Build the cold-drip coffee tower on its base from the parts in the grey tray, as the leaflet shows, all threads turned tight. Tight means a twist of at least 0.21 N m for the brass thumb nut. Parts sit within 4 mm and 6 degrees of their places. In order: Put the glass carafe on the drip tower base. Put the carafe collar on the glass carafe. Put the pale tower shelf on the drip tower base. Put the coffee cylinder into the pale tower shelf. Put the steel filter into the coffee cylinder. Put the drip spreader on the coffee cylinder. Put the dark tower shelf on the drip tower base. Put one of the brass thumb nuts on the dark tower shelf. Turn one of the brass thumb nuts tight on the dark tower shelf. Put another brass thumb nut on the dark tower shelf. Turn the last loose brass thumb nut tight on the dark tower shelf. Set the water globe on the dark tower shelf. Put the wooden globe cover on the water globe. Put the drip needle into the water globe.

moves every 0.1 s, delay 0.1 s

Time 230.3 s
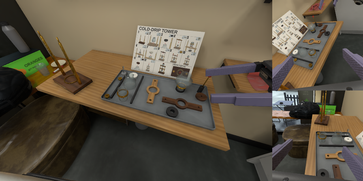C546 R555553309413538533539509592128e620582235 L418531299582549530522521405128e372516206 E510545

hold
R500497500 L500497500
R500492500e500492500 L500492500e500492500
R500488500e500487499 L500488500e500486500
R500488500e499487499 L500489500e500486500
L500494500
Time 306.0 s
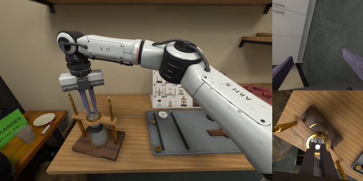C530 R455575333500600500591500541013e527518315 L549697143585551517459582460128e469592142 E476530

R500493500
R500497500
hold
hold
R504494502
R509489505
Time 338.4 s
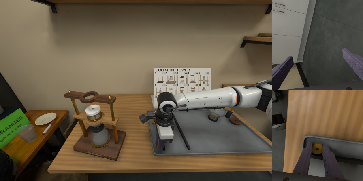C530 R528624325500600500498500600026e601541313 L549697142585551517459582459128e469592142 E476530

R486457501500488500500
R481454502500487500500e482479508
R478453502500489500500e478477509
R475452502e475477509
R473453503500498500500
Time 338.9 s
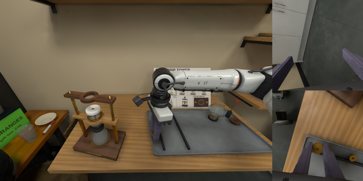C530 R520599326500600501479499598026e595532315 L549697143585550517459582460128e469592142 E476530

R472455503
R470456503
R469456503
R468456503
R468457503
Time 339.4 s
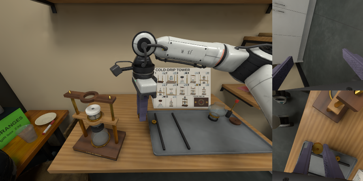C530 R504573328500600500477500597026e578520319 L549697142585550517459582460128e469592142 E476530

R467458503e462473495
R466460502e462467489
R467462502e463470487
R472470502e468478487
R479481502e477483488
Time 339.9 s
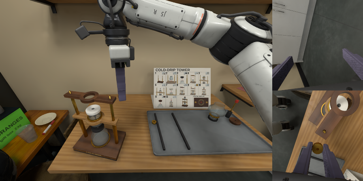C530 R488553329500600500477500597026e557505316 L549697142585550517459582460128e469592142 E476530

R489491502e488490493
hold
hold
hold
R493504499
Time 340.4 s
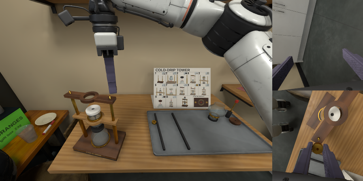C530 R480546330500600500477499597026e550500312 L549697142585551517459582459128e469593142 E476530

R487508498
R490511498
R496511499
R500511500
R500510500499500500500
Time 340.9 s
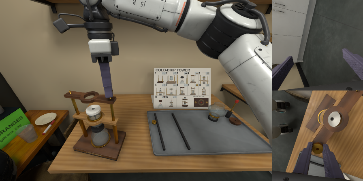C530 R477550329500600501477499597026e548502313 L549697143585550517459582460128e469593142 E476530

R500507500
hold
hold
R499501500500523500500
R499501500500545500500
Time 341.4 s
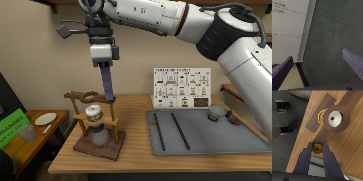C530 R477553329500600500477500597026e548503314 L549697143585551517459582460128e469593142 E476530

R499501500500553500500
R499501499500554500500e501489492
R499501499500554500500
R499501499500553500500
R499501499500553500500
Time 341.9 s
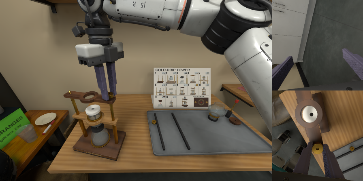C530 R477552329500600500566500575026e548498311 L549697143585551517459582460128e469592142 E476530

R499501499500553500500
R499501499500553500500e499488490
R499501499500554500500
R499501499500554500500
R499501499500553500500
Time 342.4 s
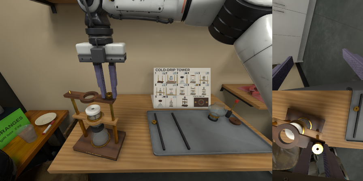C530 R477552329500600500599500485026e548493306 L549697143585551517459582460128e469592142 E476530

R499501499500553500500
R499501499500554500500e496488488
R499501499500554500500
R499501499500549500500
R499500499500531500500
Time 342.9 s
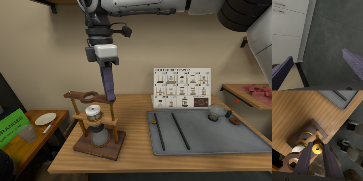C530 R477553329500600500539500408026e546487301 L549697142585551517459582460128e469593142 E476530

hold
hold
hold
R499501499500499500511
hold
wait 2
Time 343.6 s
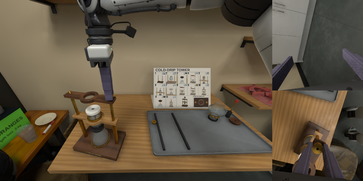C530 R477553329500600500512500401026e545486299 L549697142585551517459582460128e469592142 E476530

hold
hold
R500499501500488500500
R500499501500466500500
R500500500500451500500
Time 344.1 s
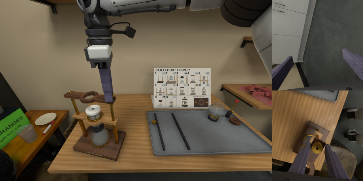C530 R477553329500600500515500401037e546486299 L549697143585551517459582460128e469592142 E476530

R500501500500447500500
R501500500500446500500e504509509
R500500500500446500500
R500500500500446500500
R500500501500446500500
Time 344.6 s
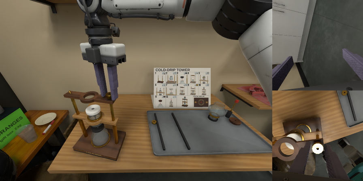C530 R477553329500600500592500462037e548492305 L549697143585551517459582460128e469592142 E476530

R500500500500446500500
R500500500500446500500e501509507
R500500500500446500500
R500500500500446500500
R500500500500446500500
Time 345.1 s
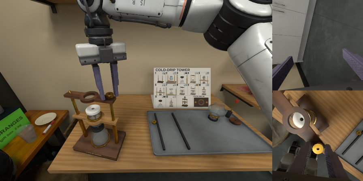C530 R477552329500600500581500559037e548497310 L549697143585551517459582460128e469592142 E476530

R500501500500446500500
R500501500500446500500e499507505
R500500500500446500500
R500500500500446500500
R500500500500446500500
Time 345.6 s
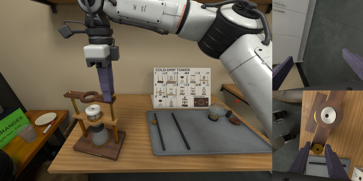C530 R477553329500600500492500600037e548502313 L549697143585551517459582460128e469592142 E476530

R500500500500446499500
R500500500500446499500
R500500500500446500500e499499500
R500500500500446500500e501496498
R500500500500446500500
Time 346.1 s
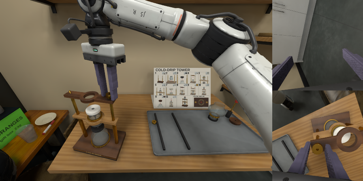C530 R477553329500600500411500545037e548506315 L549697142585551517459582459128e469592142 E476530

R500501500500446499500e499499499
R499500500500446500500
R499499499500446500500
R500500500500446500500e498506503
R500501501500446500500
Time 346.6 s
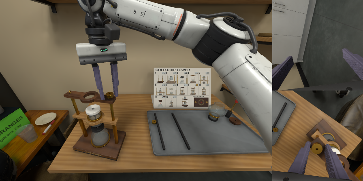C530 R476552329500600500415500447037e547507316 L549697143585551517459582460128e469592142 E476530

R501500500500458500500
R501500500500480499500
R500500500
hold
R500500500500500500463
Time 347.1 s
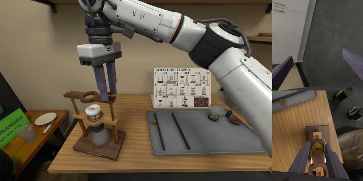C530 R477552329500600500459500409037e547509317 L549697142585551517459582460128e469592142 E476530

hold
hold
hold
hold
hold
R500500499500513500500
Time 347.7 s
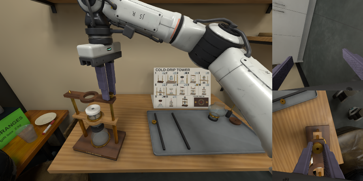C530 R477552329500600500459500409026e547509317 L549697142585551517459582459128e469592142 E476530

R500500499500534500500
R500500499500549500500e503491496
R500500499500554500500
R500500499500554500500
R499500499500554500500
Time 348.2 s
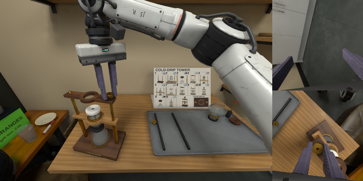C530 R477553329500600500412500452026e547507316 L549697142585551517459582459128e469592142 E476530

R499500499500554500500e502491495
R499500499500554500500
R499500499500554500500
R499500499500554500500e501490493
R499500499500554500500
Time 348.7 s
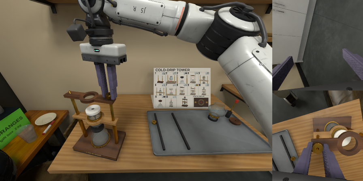C530 R477553329500600500413500550026e548502313 L549697142585551517459582459128e469592142 E476530

R499500499500554500500
R499500499500554500500
R499500499500554500500e499488492
R498500499500554500500
R498500499500554500500
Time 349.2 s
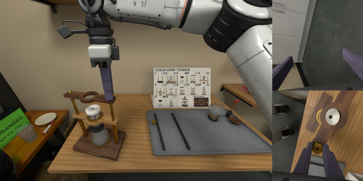C530 R477553329500600500497500600026e549497310 L549697142585551517459582459128e469592142 E476530

R498500500500554500500
R499499500500554500500e497488489
R499499500500554500500
R499499500500554500500
R499499500500555500500
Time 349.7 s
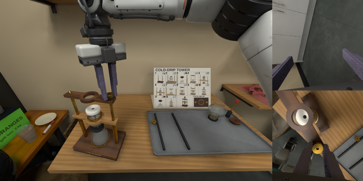C530 R477553329500600500584500555026e548491305 L549697143585551517459582460128e469592142 E476530

R499499500500555500500
R499499500500554500500
R499499500500554500500e497494493
R499499500500554500500e499498498
R499499500500554500500e500500500
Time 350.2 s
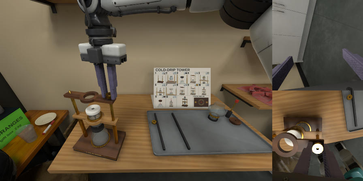C530 R477553329500600500590500457026e546487300 L549697142585551517459582460128e469592142 E476530

R500499500500554500500e500500500
R500499500500554500500
R500499500500542500500
R500499500500520500500
hold
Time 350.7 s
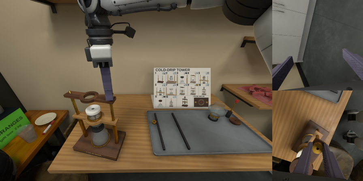C530 R477553329500600500517500401026e545485298 L549697143585551517459582459128e469592142 E476530

hold
hold
hold
R500498499
hold
hold
R500498499500500500511
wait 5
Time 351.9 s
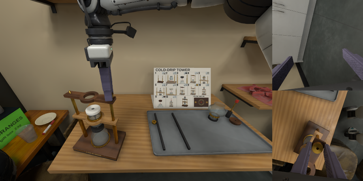C530 R477552329500600500513500401037e545485298 L549697142585551517459582459128e469592142 E476530

R500501501500488500500
R500501500500466500500
R501500500500451500500
R501500500500447499500
R500500501500446500500
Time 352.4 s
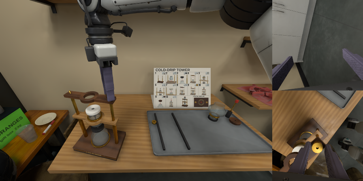C530 R477552329500600500554500416037e547487301 L549697143585551517459582460128e469592142 E476530

R500501500500446500500
R500501500500446500500e502508508
R500500500500446500500
R500500500500446500500
R500501500500446500500
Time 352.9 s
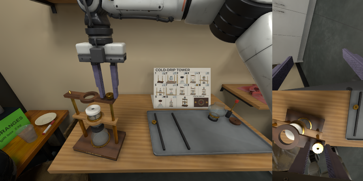C530 R477552329500600500600500502037e548493306 L549697142585550517459582460128e469592142 E476530

R500500500500446500500
R500500500500446500500
R500500500500446500500e500508506
R500500500500446500500
R500500500500446500500
